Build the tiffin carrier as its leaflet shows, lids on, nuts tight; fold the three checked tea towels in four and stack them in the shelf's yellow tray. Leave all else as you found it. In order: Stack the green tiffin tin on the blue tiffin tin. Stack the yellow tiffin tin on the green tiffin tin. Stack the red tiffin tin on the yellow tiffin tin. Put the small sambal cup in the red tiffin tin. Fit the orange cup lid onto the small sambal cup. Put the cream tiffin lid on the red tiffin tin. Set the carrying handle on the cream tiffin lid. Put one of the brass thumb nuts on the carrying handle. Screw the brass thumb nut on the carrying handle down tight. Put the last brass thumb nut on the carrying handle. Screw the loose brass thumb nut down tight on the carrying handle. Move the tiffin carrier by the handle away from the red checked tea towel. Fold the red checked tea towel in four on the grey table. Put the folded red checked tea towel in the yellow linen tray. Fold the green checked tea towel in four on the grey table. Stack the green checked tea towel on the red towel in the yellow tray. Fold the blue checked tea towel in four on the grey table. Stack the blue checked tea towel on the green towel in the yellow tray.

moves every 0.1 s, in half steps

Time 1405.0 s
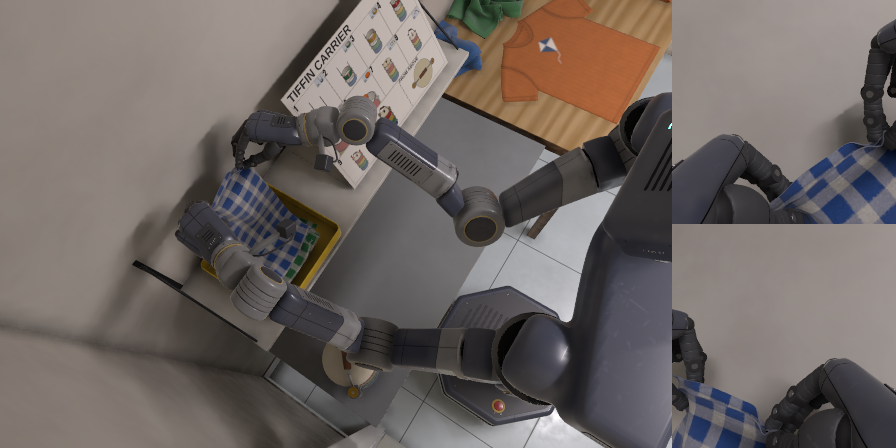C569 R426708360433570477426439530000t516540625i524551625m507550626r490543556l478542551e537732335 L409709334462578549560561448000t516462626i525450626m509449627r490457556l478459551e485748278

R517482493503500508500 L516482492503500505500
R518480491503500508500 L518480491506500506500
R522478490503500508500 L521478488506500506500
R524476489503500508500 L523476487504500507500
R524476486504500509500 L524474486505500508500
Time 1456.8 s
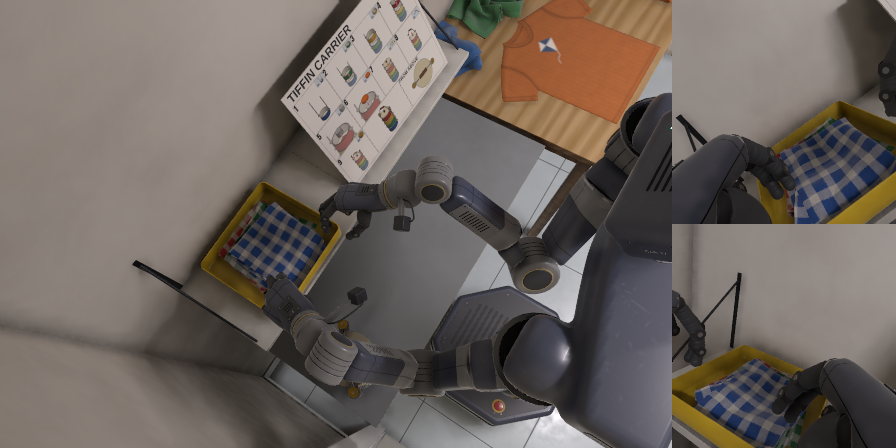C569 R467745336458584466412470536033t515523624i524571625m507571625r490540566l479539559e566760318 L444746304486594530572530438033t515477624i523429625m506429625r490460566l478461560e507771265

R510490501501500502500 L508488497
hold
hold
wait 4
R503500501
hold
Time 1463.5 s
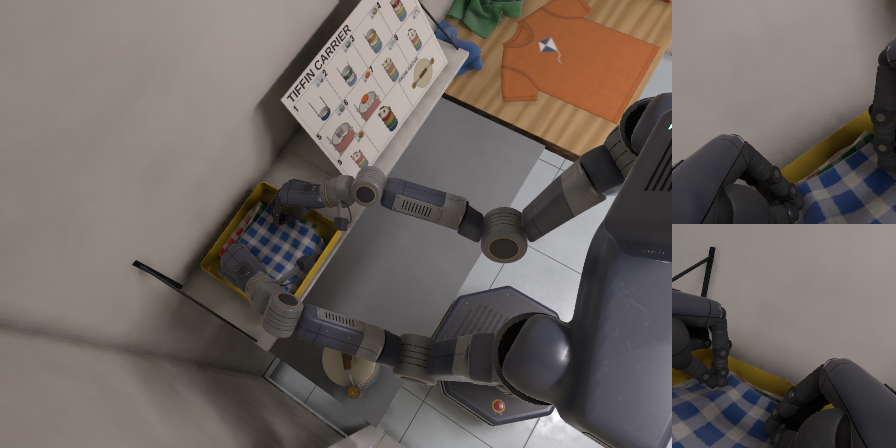C569 R430767351442577473420450533000t515545623i524550625m505549625r490543556l478542551e553758334 L410766332471586542565550443000t515455624i524450626m506451625r490457557l478458551e506770272

R499498503i497491496 L501496504
R499498503 L499496506
R499498503 L498498504
R498498504e492490498 L499498503
R498498504 L501498504
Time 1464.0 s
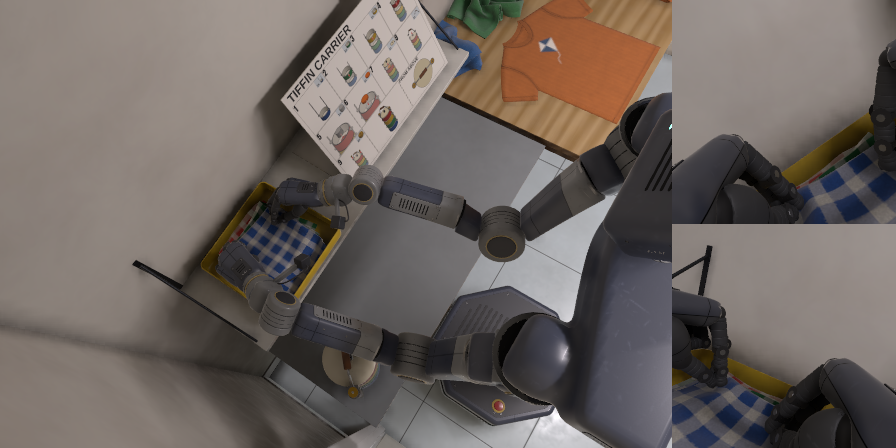C569 R429767352442577473420450533000t515545623i524550625m505549625r490543556l478542551e552757334 L409765332471586542565550443000t515455624i524450626m506451625r490457556l478458551e505769273

R499498503 L501498504
L501498502
hold
L503498501
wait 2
L504500502
hold
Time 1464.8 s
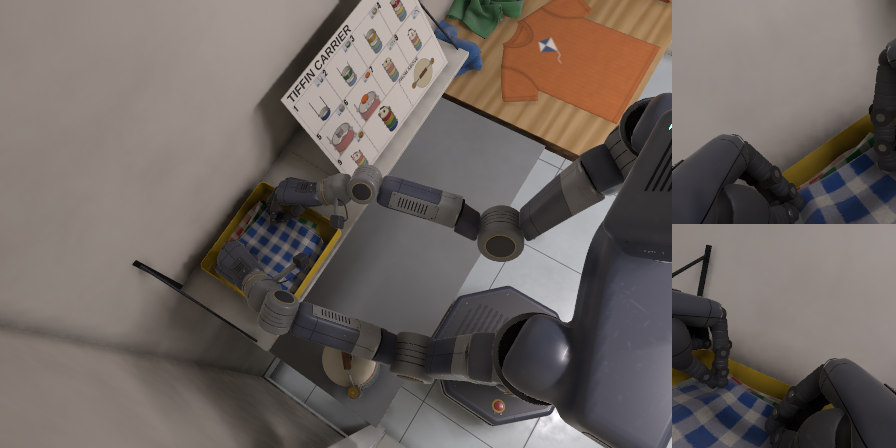C569 R428767352442577473420450533000t515545623i524550625m505549625r490543556l478542551e552756334 L408766333471586542565550443000t515455624i524450626m506451625r490457556l478458551e504769273

R503500501503502501500 L504502499
L504502499
R503500498502502499500 L503502501
R503498498503502498500 L503502501
L503502501
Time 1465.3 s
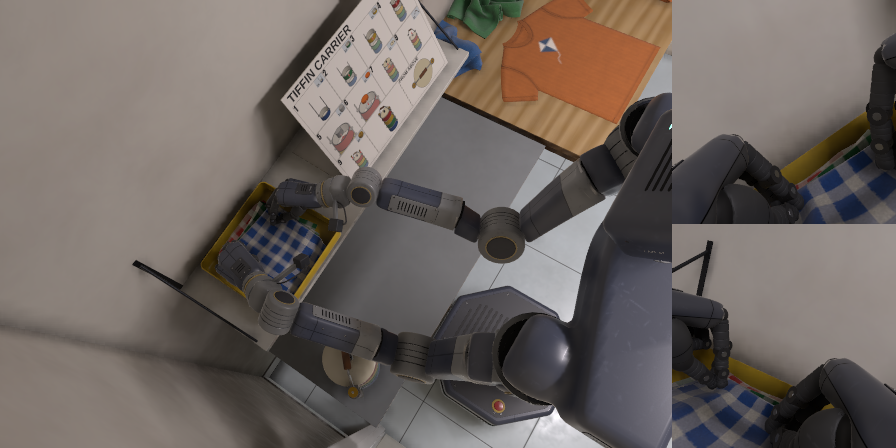C569 R428768352442578476420450533000t515545623i524550625m505549625r490543556l478542551e552756333 L408767333471586542565550443000t515455624i524450626m506451625r490457556l478458551e505769273

R503500501502502499500 L504504499
R503500501503502501500
R504500499503502501500 L503502501
R504500499503502498500 L503502501
L503502501
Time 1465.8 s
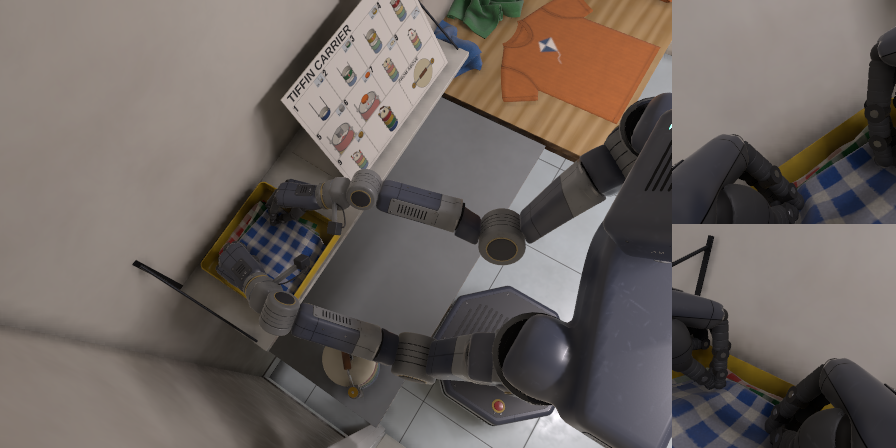C569 R428768352443579479420450533000t515545623i524550625m505549625r490543556l478542551e552755332 L408768333471586542565550443000t515455624i524450626m506451624r490457556l478458551e505770273

R502500499502502499500 L503502501
R503500501503502501500 L503504501
R501498502 L501502502
R498498504 L499500506
R493498507 L496500508
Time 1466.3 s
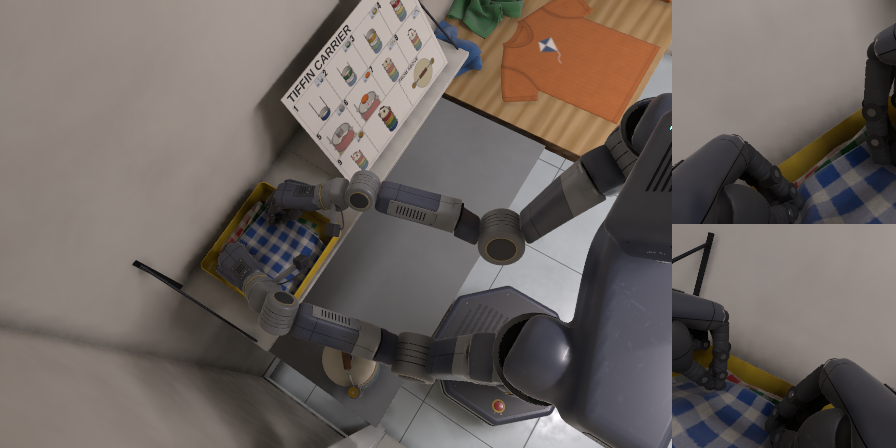C569 R427768353442579481420450533000t515545623i524550625m505549624r490543556l478542551e551755332 L407769333471586542565550443000t515455624i524450626m506451624r490457556l478458551e505769273

R492500510 L493500507
R492500510 L491500508
R492498510 L491498508
R493498507 L494498506
R494498506 L496500505
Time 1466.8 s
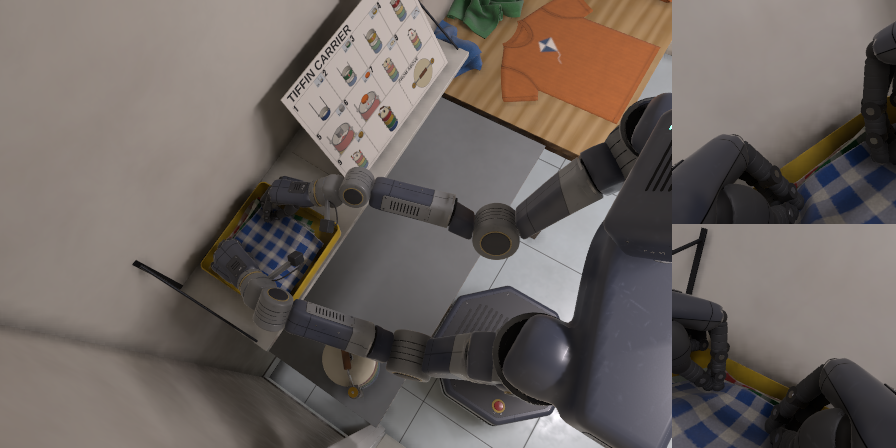C569 R424768355442579481420450533000t515545623i524550625m505549624r490543556l478542551e548753334 L404769335471586542565550443000t515455624i524450626m506451624r490457556l478458551e503768274

hold
hold
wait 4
R506498498 L506498501
R508498497 L509498499
R511500495 L511500495
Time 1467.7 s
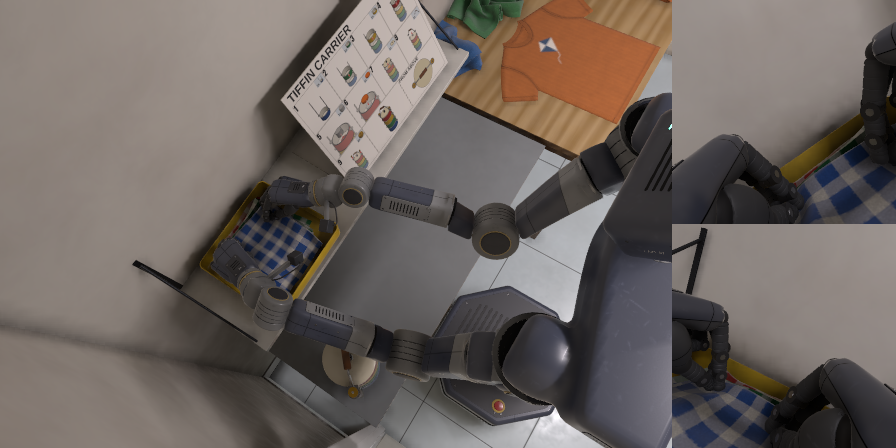C569 R424768355442579481420450533000t515545623i524550625m505549624r490543556l478542551e548753334 L405769335471586542565550443000t515454624i524450626m506452624r490457556l478458551e503768274

R514498496 L513500494
R514498496 L513498494
R511498495 L511498495
R511500495 L509498496
R509500496 L509498496
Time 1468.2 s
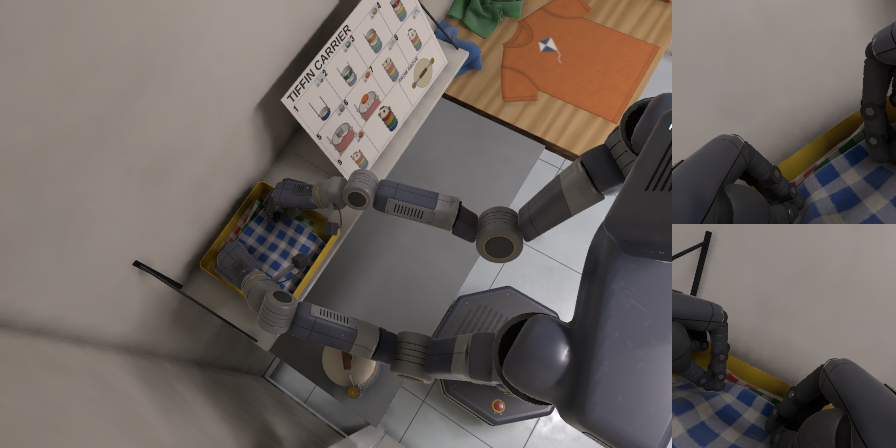C569 R426768353442579481420450533000t515545623i524550625m505549624r490543556l478542551e550754333 L407769334471586542565550443000t516454624i524450626m506452624r490457556l478458551e504769273

R506498498
hold
hold
R506494501499500498500 L506494501
R506492501 L504490499
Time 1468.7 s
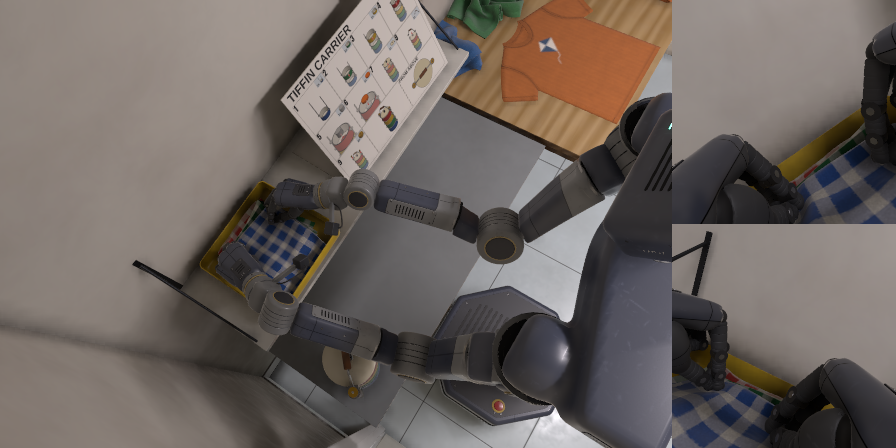C569 R427768353443580480420451533000t515545623i524550625m505549624r490543556l478542551e551754332 L407768333471586542565550443000t516454624i524450626m506452624r490457556l478458551e505769273

R504488499499500498500 L504486499499500498500
R504486499 L504484499
R506486501499500498500 L504484499499500498500
R507488500498498497500t502513495i498493497m501494497r500501499l500500499 L504484499t501486494i497509496m500506497r500500499l500500499
R507486500496498498500t502515494i498492497m500493497 L504484499496500498500t501485493m499507496
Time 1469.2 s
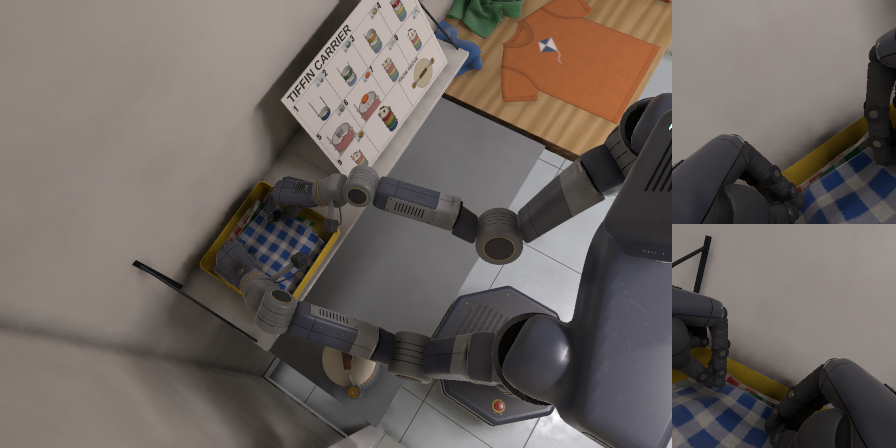C569 R427765353445581479418453533000t515545623i524550625m506549625r490543556l478542550e550753332 L408765333473587541566548442000t516455624i525450626m506452624r490457556l478458551e503768273

R506486501496500498500t502516493m500493496 L504486499495500496500t501484493i497510496
R506490501497500495500t501511495i498495497m500496497r500499502l500499501 L506488498497500495500t501490495i497506497m499504497r500501502l500501501
R506492501497500492500t500501499i499500499m501502499r500498504l501499503 L504490499496500493500t500500499i499501499m501498500r500502506l501502505
R506494501496500493500t499491501i501508501m500509501r500497509l501498505 L504492499494500494500t500510501i500491501m501490501r500502509l501503507
R504494499495500492500t499493501i500504500m500506501r500499505l501498508 L506492501494500494500t500507501i500495500m501493501
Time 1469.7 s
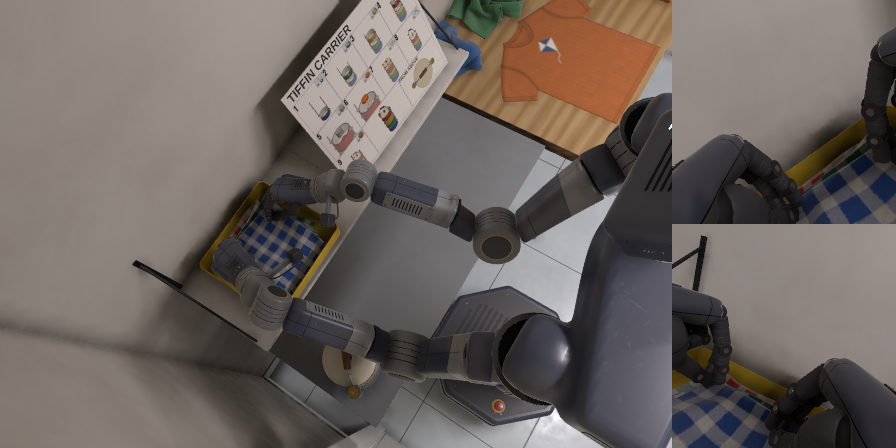C569 R428763352449583476416459535000t515541624i525555626m506554625r490541562l478540554e548751332 L408763332477590537569541440000t516458623i525446626m506447624r490459562l479461556e500766274

R506494501496500491500t499490501i500507500m500508501 L506492501494500494500t499510501i500492500m501491501r500501504
R506494501496498493500t500495501i499503500m500504500r500500502 L504492499493500493500t500505501i499497500m500496501r500500502l500500502
R506496501496498493500t500494500i499505500m500505500 L504494499493500493500t500506500i499495499m500495500r500500502
R506494501496500491500 L504492499494500494500t500504500i500497500l500500502
R506494501496500491500t500496500i500504500m500504500r500500502 L507494500496500493500t500504500i500496500m500496500
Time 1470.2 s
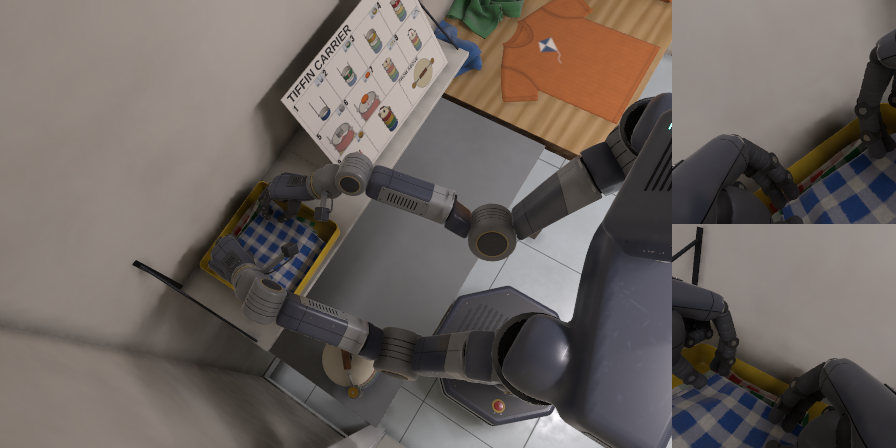C569 R429762352457586472412468536014t515532624i523561625m506561625r490541564l479539559e545747332 L409761332483594531571533438014t515468624i524439625m506439625r490460566l478461559e497763275

R506494501496500493500t500497500i500504500m500503500 L504492499496500493500t500504500i500496500m500496500
R506496501496500493500t500497500i500504500m500503500 L504492499493500493500i500496500m500496500
R506496501495500492500t500496500i500503500m500503500 L504494499493500493500t500504500i500496500m500497500
R506494501496500493500i500503500m500503500 L506494501494500494500m500498500
R506494501497500495500t500497500m500503500 L506494501495500496500t500503500i500498500m500498500
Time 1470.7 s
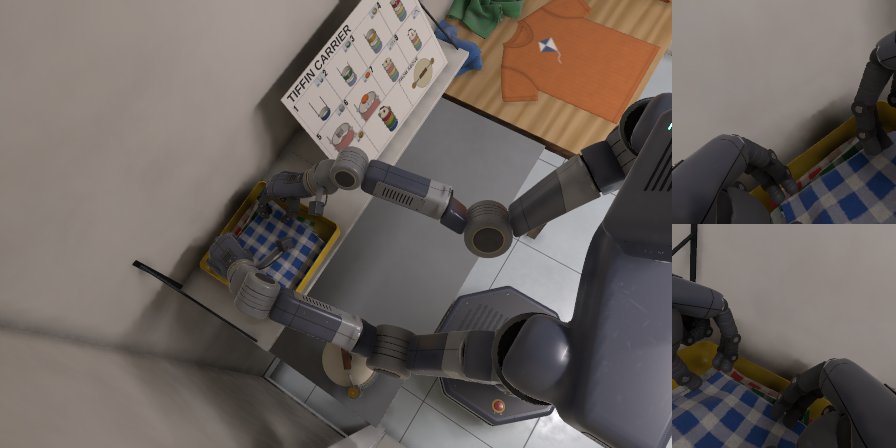C569 R429761352462587468411475537024t515527624i524566625m506566625r490541566l479539559e543744333 L409760332489596526573525436024t515473624i524434625m506434625r490460566l478461560e493759275

R504496499497498495500 L504494499497500495500
R504496499 L504496499t500501500
R504496499499500498500 L504496499499500498500
hold
hold
hold
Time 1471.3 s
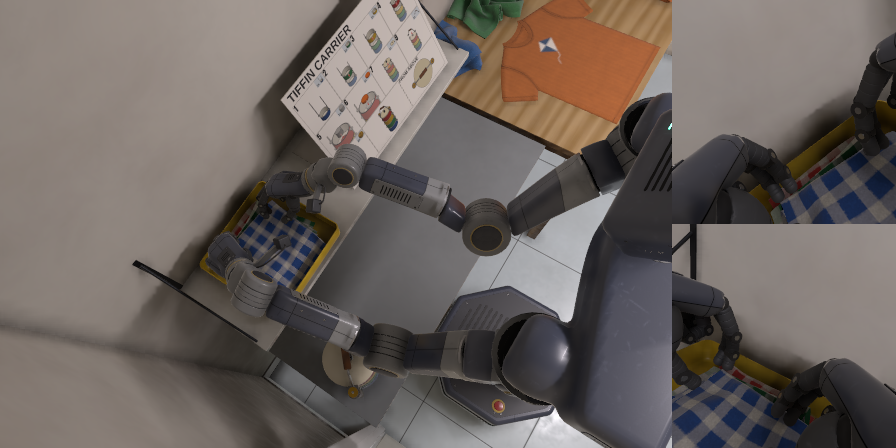C569 R429761352465587467410478537026t514526624i524567625m506568625r490541566l479539559e542743333 L409760331492597524573523436026t515474624i524433625m506433625r490460566l478461560e492758276

L504498499498502501500m500499500
L504500499498504501500t500501500i500499500m500498500
L505502497498508501500
L506502494497510499500t500503500i500497500m500498500
L506502491496514501500
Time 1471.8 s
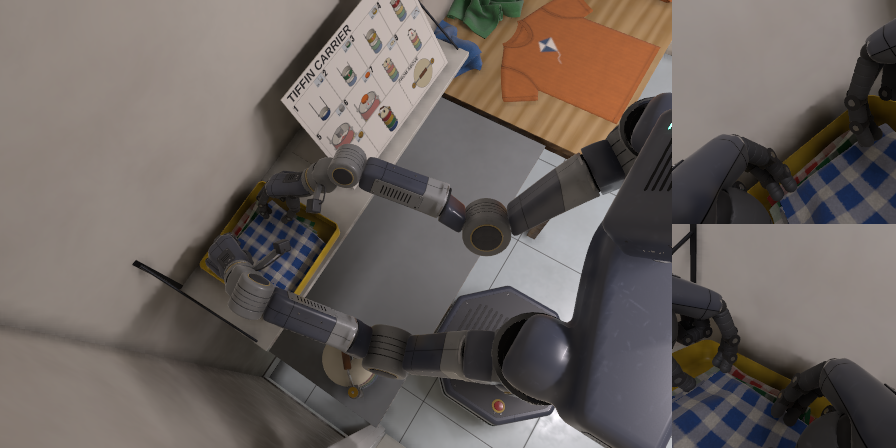C569 R429761352465587467410478537026t514526624i524567625m506568625r490541566l479539559e542743333 L410761330493597523569521431030t515476624i524431625m506431625r490460566l478461560e491757275

L507502493496516501500t500504500i500497500m500497500
L509504492494516502500i500498500
L508504490494518502500t500503500i500497500m500496500
L508504490493520500500
L508504490493520500500t500503500i500497500m500497500
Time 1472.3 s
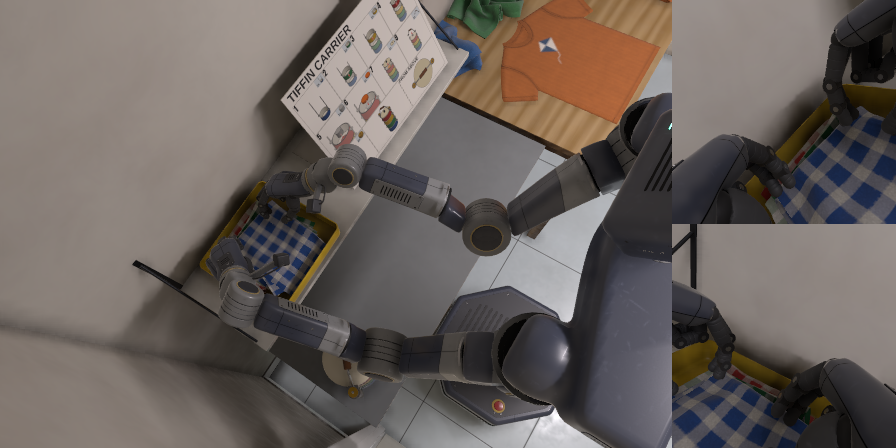C569 R429761352465587467410478537026t514526624i524567625m506568625r490541566l479539559e542743333 L411762327496598518556517419038t515479624i524427625m506426625r490460566l478461560e489755273

L508504490496518501500
L508504490496516501500t500503500i500497500m500498500
L507502493496514501500
L507502496496512501500
L506502498496508501500m500499500
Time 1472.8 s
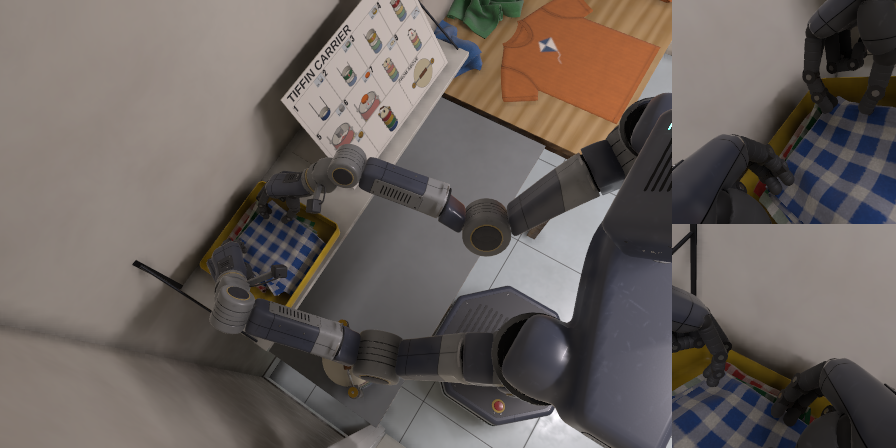C569 R429761352465587467410478537026t514526624i524567625m506568625r490541566l479539559e542743333 L412764325498599514544514411044t514482624i524424625m506424625r490460566l478461560e487753272

L506500498
L504498499500502500500
L504498499
hold
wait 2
L504500502
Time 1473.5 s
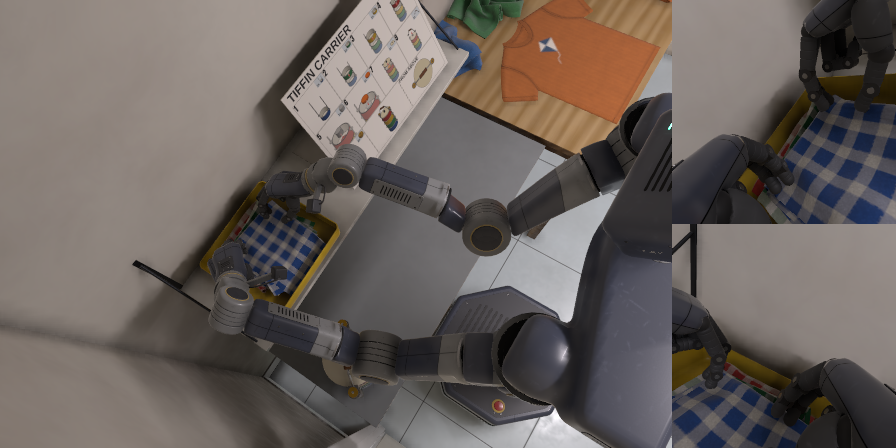C569 R429761352465587467410478537026t514526624i524567625m506568625r490541566l479539559e542743333 L412764325498599514543513411045t514483624i524424625m506423625r490460566l478461560e487752272

L504504502498500501500
L504508502
L504508502499500498500
L505510504499498498500
L505508504
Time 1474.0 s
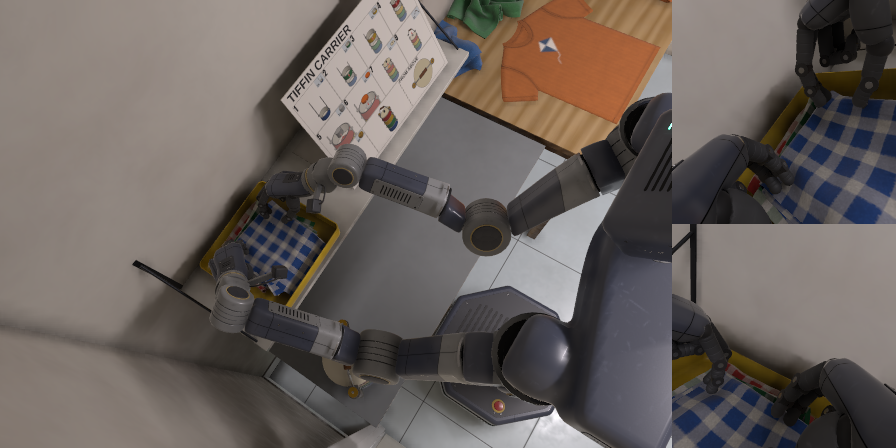C569 R429761352465587467410478537026t514526624i524567625m506568625r490541566l479539559e542743333 L412766325498599513543512411045t514483624i524424625m506423625r490460566l478461560e487753272

L506508501498500501500
L506508501497500499500
L504508502
L504506502t501500500
L504504502500498500500t501501500i500499500
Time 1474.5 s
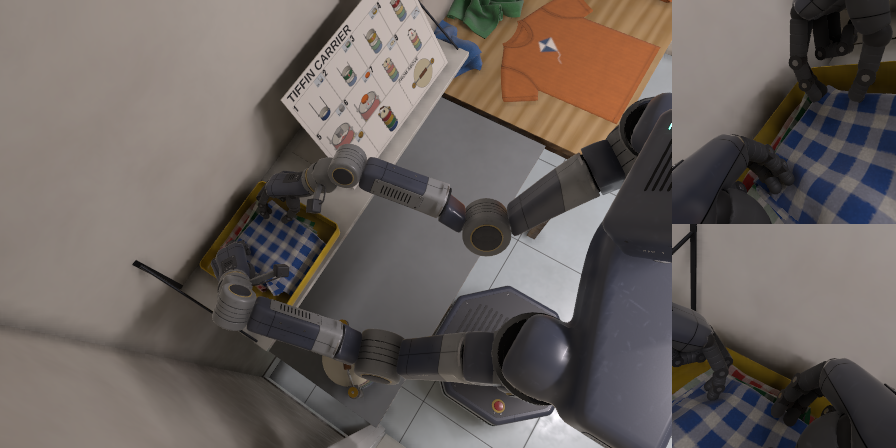C569 R429761352465587467410478537026t514526624i524567625m506568625r490541566l479539559e542743333 L412769325499599512544511411044t514482624i524424625m506423625r490460566l478461560e488754272

hold
L503500501500496500500t501503500i500499500m500498500
Li500499500
L502498503498496501500t501504501i500498500m500497500
hold
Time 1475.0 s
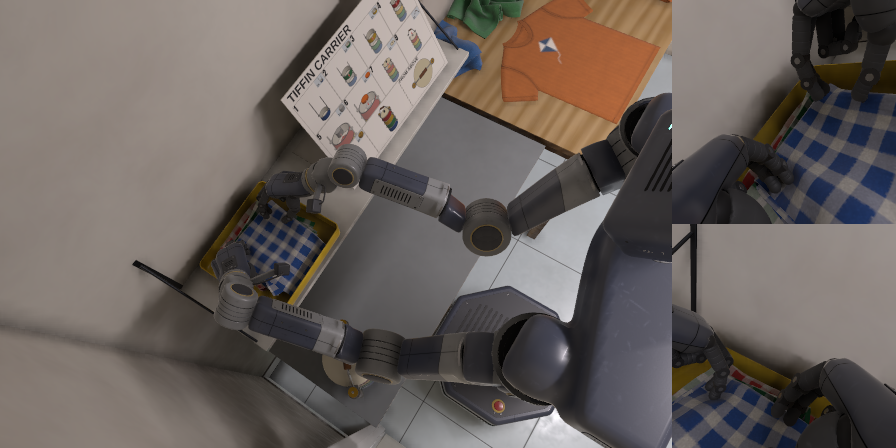C569 R429761352465587467410478537026t514526624i524567625m506568625r490541566l479539559e542743333 L412769326498599511546511412047t515484624i524422625m506422625r490460566l478461560e488754273

L501500502499496498500t501504501m500497501
hold
L503498501500496500500t500504500i500499500m500497501
L503498501m500497500
L502500503500498500500t500504499i500498500m500497500
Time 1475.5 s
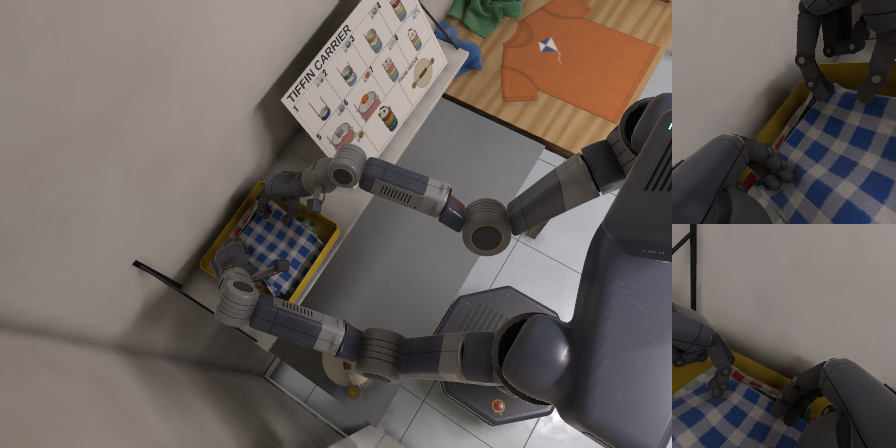C569 R429761352465587467410478537026t514526624i524567625m506568625r490541566l479539559e542743333 L412769326499599511549510413053t515487625i524421625m506419626r490460566l478461560e488754273

L501500502500496500500m500497500
L501498502498496501500i500498500m499497500
Lt500503500
L502498503500498500500i500498500m499497500
L501500502500496500500
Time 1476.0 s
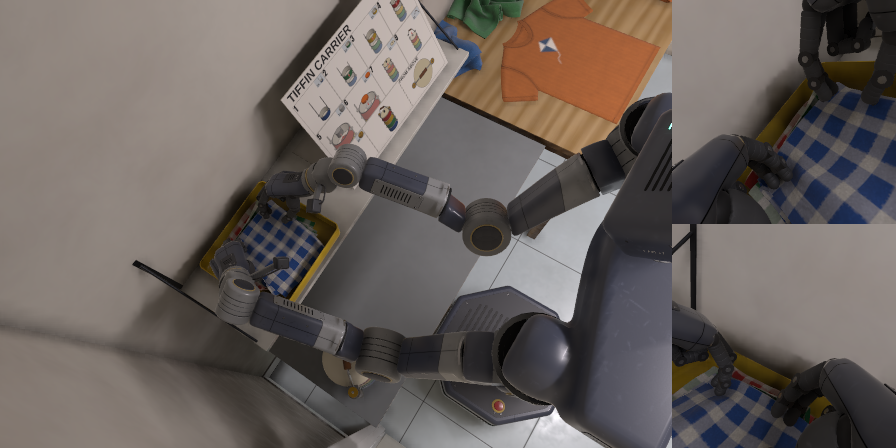C569 R429761352465587467410478537026t514526624i524567625m506568625r490541566l479539559e542743333 L411769326498599510551509415058t515490624i524418625m506417625r490460566l478461560e488754273

L501500502t501503500i500498500m500497500
L504500502499498498500
L501498502499498498500
L501498502500498500500m501499500
Lt500501500
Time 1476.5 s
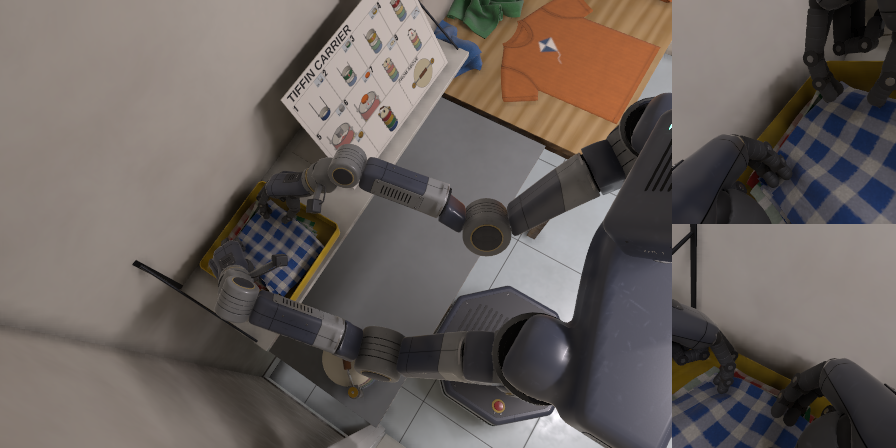C569 R429761352465587467410478537026t514526624i524567625m506568625r490541566l479539559e542743333 L411769327499600510553509416061t516492624i524417625m506415625r490460566l478461560e488754274

L506500501
Lt500500501
Li500499500
L503498501
L501500502500498500500t500501500i500499500m500498501
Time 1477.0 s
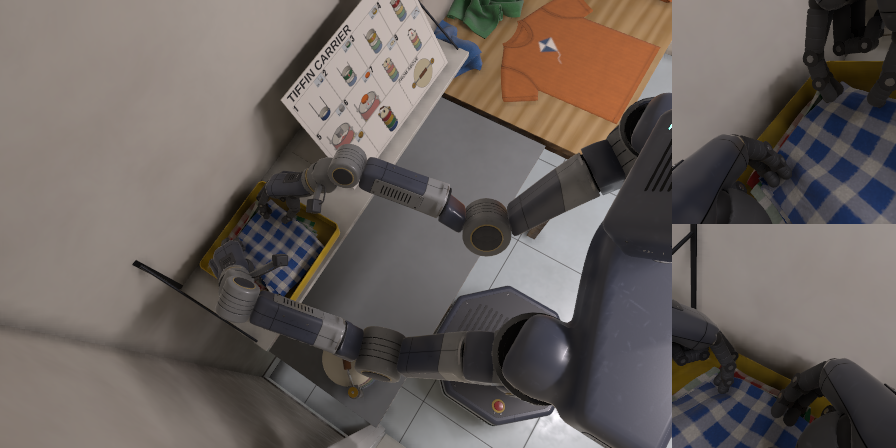C569 R429761352465587467410478537026t514526624i524567625m506568625r490541566l479539559e542743333 L411769327499600510554509416061t515491625i524416625m507415625r490460566l478461560e488754274

hold
L502500503498498501500i500498500
L501498504t500501499m499498500
L499498503500498500500t500502499m499497500
L499500503500496500500m499496500
